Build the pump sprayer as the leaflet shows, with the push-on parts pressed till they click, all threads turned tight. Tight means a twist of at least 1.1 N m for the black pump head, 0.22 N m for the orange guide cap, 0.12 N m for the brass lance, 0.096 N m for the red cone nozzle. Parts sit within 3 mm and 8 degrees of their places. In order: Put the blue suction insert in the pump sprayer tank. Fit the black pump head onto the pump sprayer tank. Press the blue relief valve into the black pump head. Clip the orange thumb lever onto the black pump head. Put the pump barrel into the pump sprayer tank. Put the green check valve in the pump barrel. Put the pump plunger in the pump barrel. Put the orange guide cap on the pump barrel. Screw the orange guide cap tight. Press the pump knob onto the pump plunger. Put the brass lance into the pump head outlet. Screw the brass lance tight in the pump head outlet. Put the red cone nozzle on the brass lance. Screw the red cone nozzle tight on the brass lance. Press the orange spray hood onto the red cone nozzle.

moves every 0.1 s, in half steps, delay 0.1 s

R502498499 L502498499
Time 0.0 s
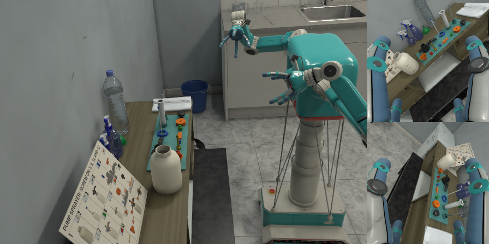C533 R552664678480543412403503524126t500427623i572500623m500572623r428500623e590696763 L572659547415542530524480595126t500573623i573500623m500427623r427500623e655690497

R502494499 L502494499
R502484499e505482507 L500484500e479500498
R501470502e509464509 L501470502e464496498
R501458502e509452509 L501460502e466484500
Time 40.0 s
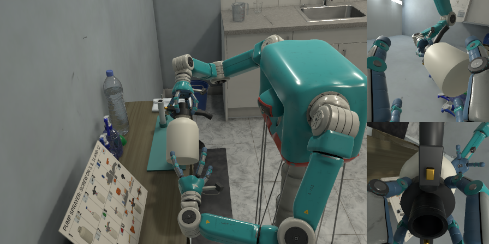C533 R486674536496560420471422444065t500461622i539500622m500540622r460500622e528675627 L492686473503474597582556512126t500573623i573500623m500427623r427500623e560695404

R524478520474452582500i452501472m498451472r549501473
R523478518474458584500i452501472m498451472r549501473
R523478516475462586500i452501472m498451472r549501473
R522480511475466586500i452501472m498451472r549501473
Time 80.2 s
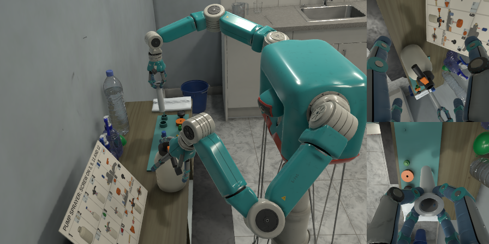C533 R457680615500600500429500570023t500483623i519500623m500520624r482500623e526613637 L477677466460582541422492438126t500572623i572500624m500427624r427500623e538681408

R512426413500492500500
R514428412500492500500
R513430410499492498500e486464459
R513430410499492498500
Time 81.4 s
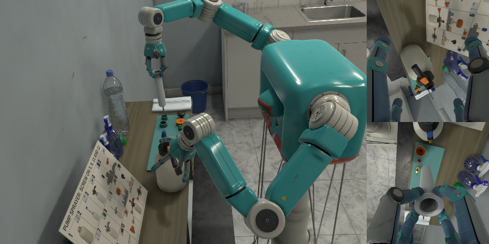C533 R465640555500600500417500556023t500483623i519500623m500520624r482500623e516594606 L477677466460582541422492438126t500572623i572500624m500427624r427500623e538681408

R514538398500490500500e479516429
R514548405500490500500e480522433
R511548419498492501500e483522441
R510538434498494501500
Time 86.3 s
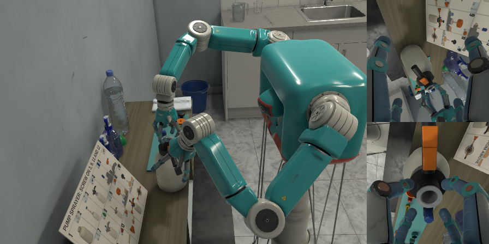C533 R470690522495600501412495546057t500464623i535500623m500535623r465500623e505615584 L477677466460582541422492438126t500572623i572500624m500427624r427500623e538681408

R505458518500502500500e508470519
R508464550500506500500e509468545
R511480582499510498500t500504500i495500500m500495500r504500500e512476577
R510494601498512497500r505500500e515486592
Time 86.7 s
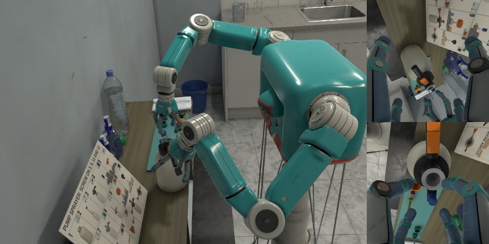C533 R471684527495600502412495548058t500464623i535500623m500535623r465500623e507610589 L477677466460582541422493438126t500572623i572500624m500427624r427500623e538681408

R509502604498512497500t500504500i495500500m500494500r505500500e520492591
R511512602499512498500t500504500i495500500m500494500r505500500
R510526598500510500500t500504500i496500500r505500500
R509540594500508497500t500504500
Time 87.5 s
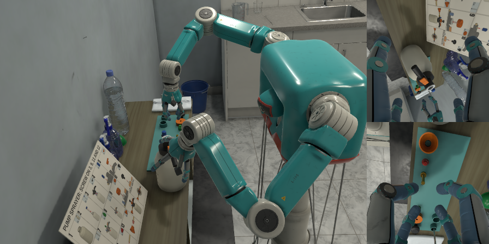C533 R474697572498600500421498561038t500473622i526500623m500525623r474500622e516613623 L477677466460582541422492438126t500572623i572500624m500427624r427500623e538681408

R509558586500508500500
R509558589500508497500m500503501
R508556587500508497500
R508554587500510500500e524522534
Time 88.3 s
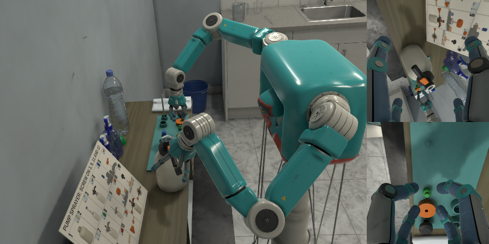C533 R477722609499600500430500571040t500473623i526500623m500527623r474500623e526625641 L477677466460582541422492438126t500572623i572500624m500427624r427500623e538681408

R504544537
R502526513
R502506503500500500500
hold
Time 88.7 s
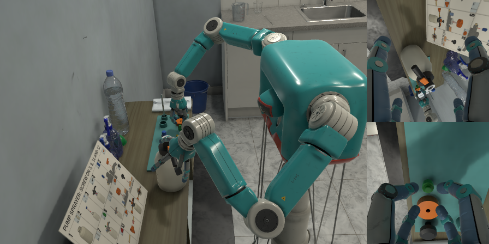C533 R477731616500600500432500573040t500473623i526500623m500527623r474500623e528630643 L477677466460582541422492438126t500572623i572500624m500427624r427500623e538681408

hold
R500518500
R498540501
R500548500e484526484
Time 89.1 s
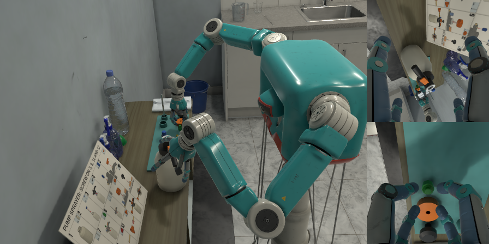C533 R477732616500600500432500573040t500473623i526500623m500527623r474500623e527631643 L478677466460582541422492438126t500572623i572500624m500427624r427500623e538681408

R500540500t500505500i495500500m500495500r504500500e484526484
R502522499t500512500i488500500m500488500r512500500
Rt500513500i487500500m500488500r512500500
Ri491500500
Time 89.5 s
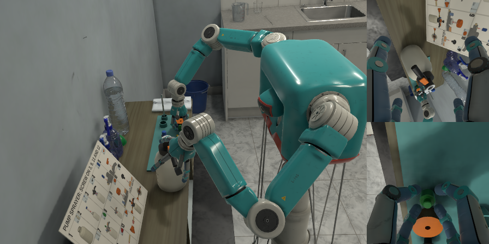C533 R477741616500600500432500573027t500480624i520500624m500521624r479500624e525637640 L477677466460582541422492438126t500572623i572500624m500427624r427500623e538681408

Rt500505498i493500497m500493497r507500497
Rt500507496i489500494m500488494r511500494
Rt500509495i486500492m500485492r514500493
Ri487500493r513500493
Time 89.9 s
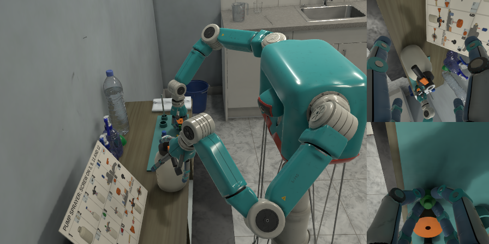C533 R477741616500600500432500573018t500485623i515500623m500516623r484500623e525637640 L477677466460582541422492438126t500572623i572500624m500427624r427500623e538681408

hold
Ri488500494
Rr512500494
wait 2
R499476496
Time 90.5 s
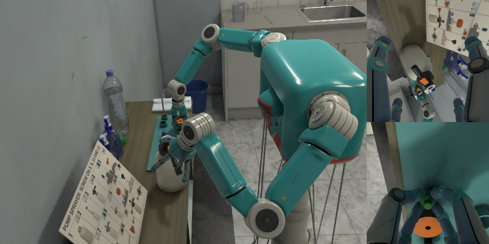C533 R477741616500600500432500573017t500485623i515500623m500516623r484500623e525637640 L477677466460582541422492438126t500572623i572500624m500427624r427500623e538681408

R501454487
R499438464500496500500
R498432441500492500500
R493426424500492500500
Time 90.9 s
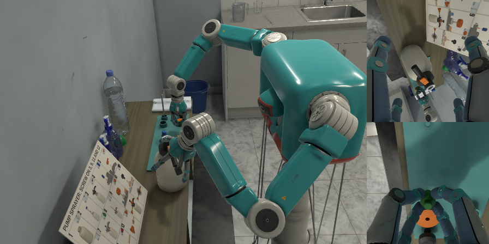C533 R477731611500600500430500572017t500485623i515500623m500516623r484500623e525632641 L477677466460582541422492438126t500572623i572500624m500427624r427500623e538681408

R493424420500492500500e482458474
R494424421500490500500
R495422423499490498500
R494422421499492498500
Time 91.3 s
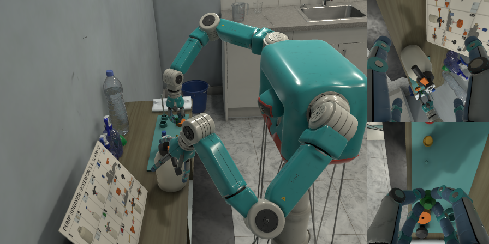C533 R475715594500600500426500567017t500485623i515500623m500516623r484500623e522623636 L477677466460582541422492438126t500572623i572500624m500427624r427500623e538681408

R494422421500494500500
R494422421500494500500
R495422423500492500500e481462455
R495422423500492500500e481462452
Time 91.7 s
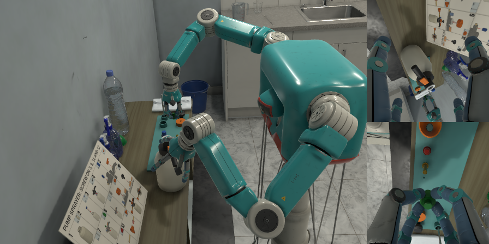C533 R474699577500600500422500563017t500485623i515500623m500516623r484500623e518616629 L477677466460582541422492438126t500572623i572500624m500427624r427500623e538681408

R494420421500494500500e483466451
R494424419500494500500e482470447
R495434416500492500500e481474438
R492452405500490500500e477482426
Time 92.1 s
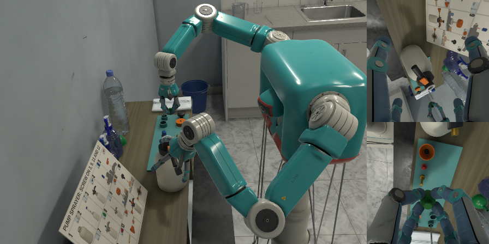C533 R472683560500600500419500559017t500485623i515500623m500516623r484500623e514608618 L477677466460582541422492438126t500572623i572500624m500427624r427500623e538681408

R490476399500490500500
R491500396500488500500
R492518398500488500500
R492524413498490501500
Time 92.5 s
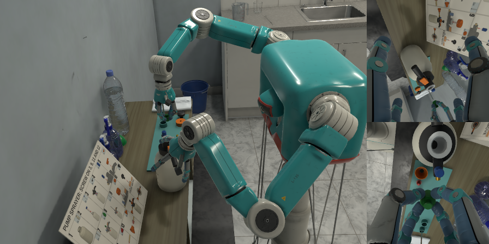C533 R470679541500600500415500553017t500485623i515500623m500516623r484500623e509608600 L477677466460582541422492438126t500572623i572500624m500427624r427500623e538681408

R495522430498492501500
R497512461
R501502487
hold
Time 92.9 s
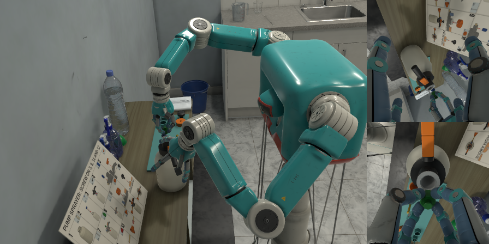C533 R469684526501600500412501548017t500485623i515500623m500516623r484500623e506613586 L477677466460582541422492438126t500572623i572500624m500427624r427500623e538681408

hold
hold
hold
R505500487501500502500
R510502476
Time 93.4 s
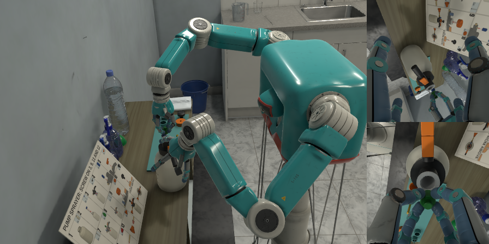C533 R469684526500600500412501548017t500485623i515500623m500516623r484500623e506613587 L477677466460582541422492438126t500572623i572500624m500427624r427500623e538681408

R508504480e502498482
R503506493
R501508502
R501508502
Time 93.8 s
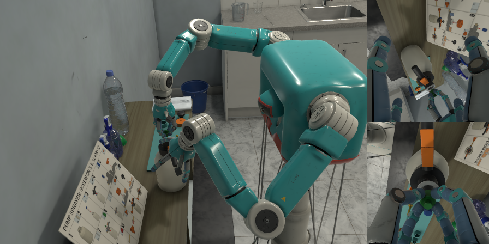C533 R470685522500600500412500548017t500485623i515500623m500516623r484500623e506613583 L477677466460582541422492438126t500572623i572500624m500427624r427500623e538681408

R502510499
R503510498
hold
hold
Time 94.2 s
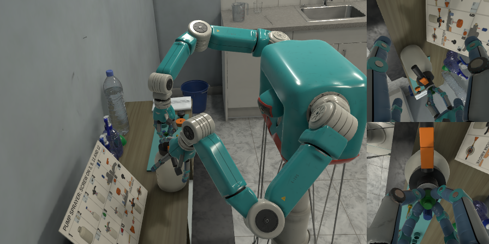C533 R470688522500600500412500548017t500485623i515500623m500516623r484500623e506615583 L477677466460582541422492438126t500572623i572500624m500427624r427500623e538681408

Rt500508495i489500495m499486493
hold
Rt500506497i492500496m499489495r509500496
R501498502500498500500t500502500i497500499m500496499r503500499
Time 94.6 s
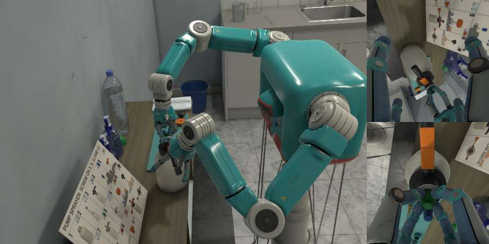C533 R470688522500600500412500548017t500485622i515500623m500516623r484500623e506615583 L477677466460582541422492438126t500572623i572500624m500427624r427500623e538681408

Rt500499501i501500500m500501500r499500500
Rt500498500i502500500m500502500r498500500
Rt500497500i503500500m500503500r497500500
Rt500496500i504500500m500504500r496500500
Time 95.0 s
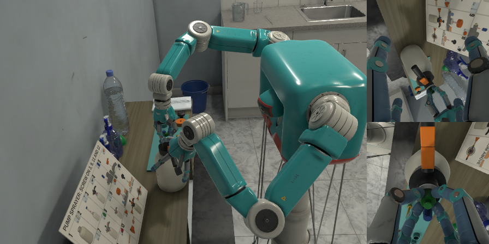C533 R470689522500600500412500547021t500484623i517500623m500518624r482500623e506615583 L477677466460582541422492438126t500572623i572500624m500427624r427500623e538681408

R502494503498500501500t500494500i506500500m500506500r494500500
R501484516497500507500t500495500m500504500r496500500
R501478536497502517500i504500500r497500500
R497486568493506529500
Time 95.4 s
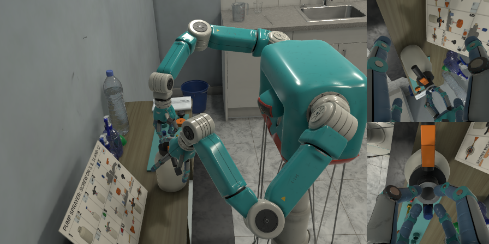C533 R470687524498600499412499547031t500478623i522500623m500523623r478500623e506614585 L477677466460582541422492438126t500572623i572500624m500427624r427500623e538681408

R497500593489508540500t500501500i499500500m500499500r501500500
R497508607487510544500t500505498i494500498m500493497r506500498e536462614
R498510609487508544500t500502500i497500500m500498500r503500500
R499510606487508541500t500503499i496500499m500495498r504500499
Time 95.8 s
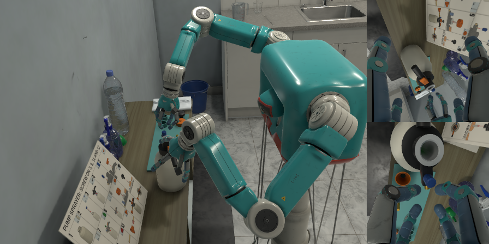C533 R467687542471595493418478553030t500478623i522500623m500522623r478500623e511606606 L477677466460582541422492438126t500572623i572500624m500427624r427500623e538681408

R497512604488508535500t500498501i501500501m500502501r498500501
R494508602496508522500t500500501m500501501r499500501
R492508603506510508500m500502501e539504558
R489506603511510502500e535494544
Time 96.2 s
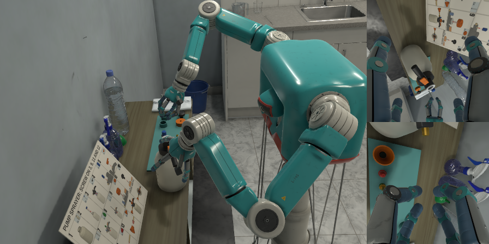C533 R465689562448585488428464559027t500479623i520500623m500519622r480500623e520607627 L477677466460582541422492438126t500572623i572500624m500427624r427500623e538681408

R488506601510510500500
R489508606510510500500
R491510606510510500500
R489508606510510500500e533504533
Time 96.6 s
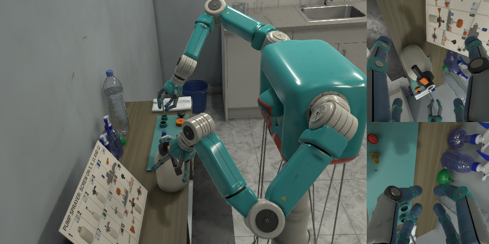C533 R462691587446584499434458562028t500480624i521500623m500521623r479500623e528607637 L477677466460582541422492438126t500572623i572500624m500427624r427500623e538681408

R487508604509510499500e532498529
R487506604503510483500
R485506608497510468500
R481502609492508461500e502520510
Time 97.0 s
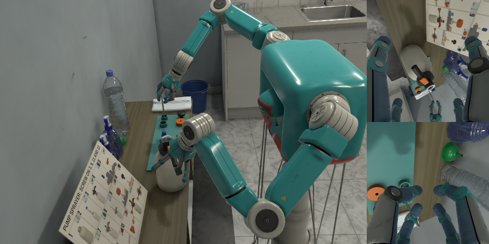C533 R460694611451587508436458564028t500480624i521500623m500521623r479500623e535608644 L478677466460582541422492438126t500572623i572500624m500427624r427500623e538681408

R483506607492508457500e486538505
R485506601491508455500e471542491
R487506592493508459500e453544474
R490514573494506467500
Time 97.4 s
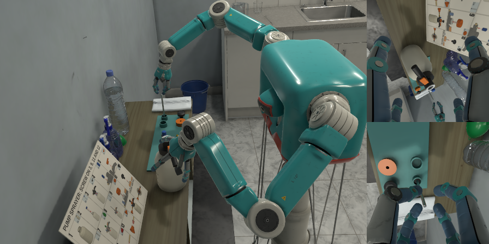C533 R457696633482598504431485571028t500480624i521500623m500521623r479500623e532614644 L477677466459582541422492438126t500572623i572500624m500427624r427500623e538681408

R493524549495504479500
R498522528499502488500
hold
R501498502
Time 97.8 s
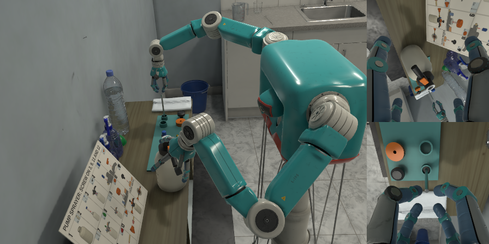C533 R456701644500600500432500573028t500480624i521500623m500521623r479500623e525623639 L477677466460582541422492438126t500572623i572500624m500427624r427500623e538681408

hold
hold
hold
R503516500
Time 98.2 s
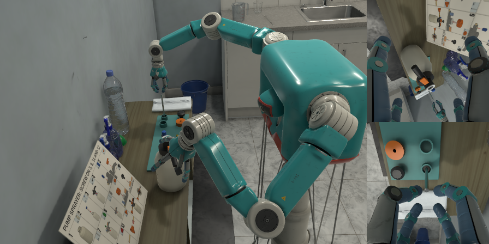C533 R456701645500600500432500573028t500480624i521500623m500521623r479500623e524623638 L477677466460582541422492438126t500572623i572500624m500427624r427500623e538681408

R504538499
R504546499
R503540500500498500500t500505500i496500500m500496500r505500500
R502522499t500506500i495500500m500495500r506500500
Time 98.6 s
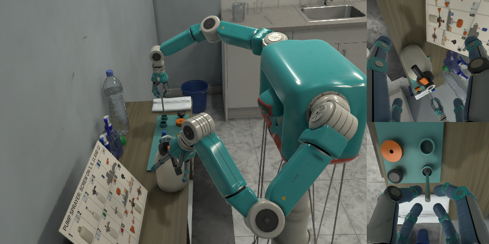C533 R456709645500600500432500573028t500480624i521500623m500521623r479500623e523627638 L477677466460582541422492438126t500572623i572500624m500427624r427500623e538681408

R502506499498500501500t500506500i495500500m500495500
Rt500506500i495500500m500494500r506500500
Rt500506500i495500500m500494500r506500500
Rt500506500i495500500m500494500r506500500
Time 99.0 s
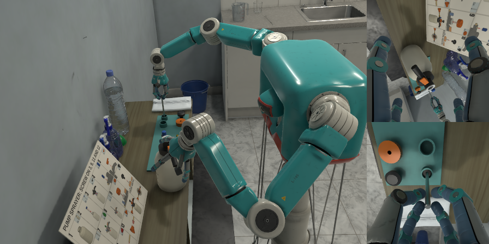C533 R456711644500600500432500573014t500487624i515500623m500515623r485500624e523629638 L477677466460582541422492438126t500572623i572500624m500427624r427500623e538681408

Rt500506500i494500500m500494500r507500500
R503496500t500506499i494500499m500494499r507500499
Rt500502499i494500499m500499499r507500499
Rt500501499r502500499
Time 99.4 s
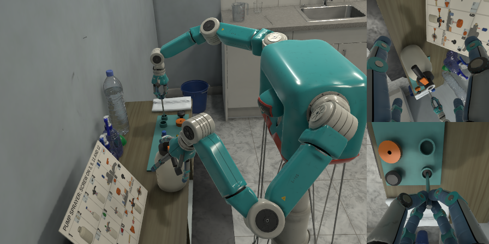C533 R456711644500600500432500573005t500492624i510500624m500511624r491500624e523629638 L477677466460582541422492438126t500572623i572500624m500427624r427500623e538681408

Rt500506497i494500497m500492496r507500496
Rt500509496i490500494m500486494r512500493
Rt500512493i486500491m500483491r516500490
Rt500511494
Ri487500492r515500491
R502494499
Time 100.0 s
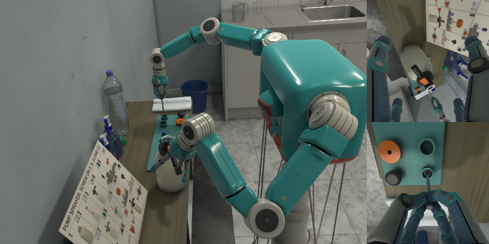C533 R456711645500600500432500573003t500494623i509500623m500510624r493500623e523629638 L477677466460582541422492438126t500572623i572500624m500427624r427500623e538681408

R502476499
R502458496
R505448482e506460501
R508446463500498500500e507454500
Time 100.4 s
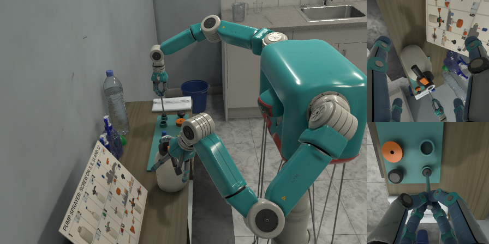C533 R456706644500600500432500573003t500494623i509500623m500510624r493500623e524627639 L477677466460582541422492438126t500572623i572500624m500427624r427500623e538681408

R508440438500494500500
R511440422500492500500
R511438414500492500500
R511438414499494498500
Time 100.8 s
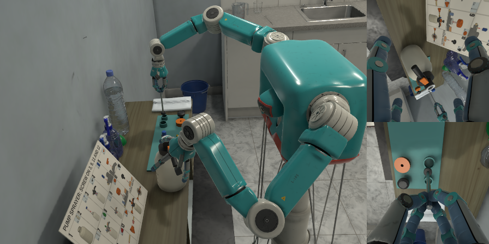C533 R458694630500600500428500570003t500494623i509500623m500510624r493500623e526616639 L477677466460582541422492438126t500572623i572500624m500427624r427500623e538681408

R510438413499492498500
R510438413500492500500e497460478
R511436414500492500500e494460475
R512436413499494498500e493464473
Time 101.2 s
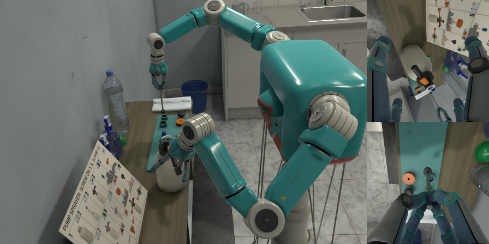C533 R460681611500600501425499566003t500494623i509500623m500510624r493500623e526608635 L477677466460582541422492438126t500572623i572500624m500427624r427500623e538681408

R511438414499494498500e491468470
R511436414500494500500e491468467
R511436414500494500500e492468464
R511436414497494500500t500510494i487501492r514501492e490470461
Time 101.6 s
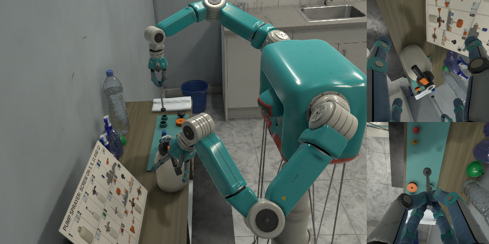C533 R462667593500600501422500562003t500494623i509500623m500510624r493500623e524600629 L477677466460582541422492438126t500572623i572500624m500427624r427500623e538681408

R510436417497494500500e489470456
R510436417500494500500
R511440412500494500500
R512448406500494500500
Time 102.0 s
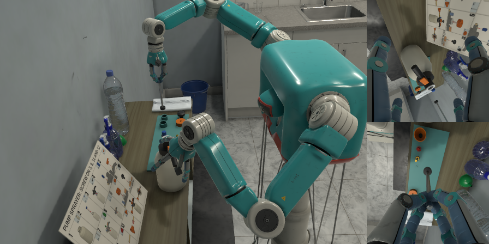C533 R464654574500600500419500559003t500494623i509500623m500510624r493500623e522594619 L477677466460582541422492438126t500572623i572500624m500427624r427500623e538681408

R513462403500494500500
R512476402500492500500e483486431
R512494399500490500500
R511506397500490500500
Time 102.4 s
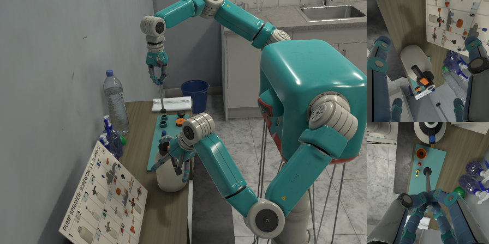C533 R466648553500600500416500554003t500494623i509500623m500510624r493500623e519590606 L477677466460582541422492438126t500572623i572500624m500427624r427500623e538681408

R512518399498492501500
R512522402498492501500e484512425
R511520414500492500500i487501492r514501492
R509516430500492500500i487501492r514501492
